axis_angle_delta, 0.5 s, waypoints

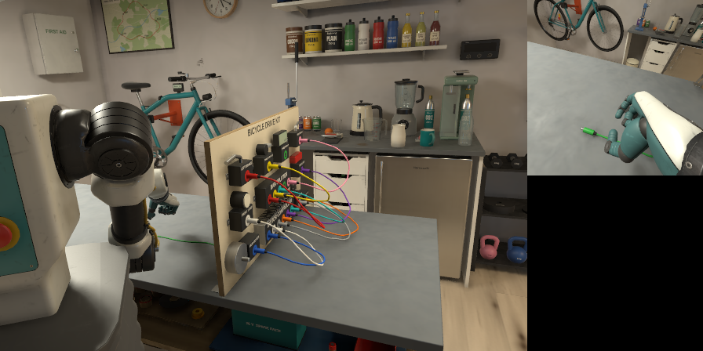R 643 -191 79, 31 37 -88, 77 -64 1, 12, tips 17 28 106, 17 66 108, 7 43 74, -10 41 66, -21 39 60. Base. Camera -605 -255 560, 93 -24 -29, -27 -96 -5

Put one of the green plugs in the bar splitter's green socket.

position: 3.0 4.4 -6.5; rotation: 0.48 0.17 0.86 1.0; gripper: 1.2; thumb: 0.0 0.0 0.0; index: 0.0 0.0 0.0; middle: 0.0 0.0 -0.1; ring: 0.0 0.0 -0.1; little: 0.1 0.0 -0.1
base: 0.0 0.0 0.0
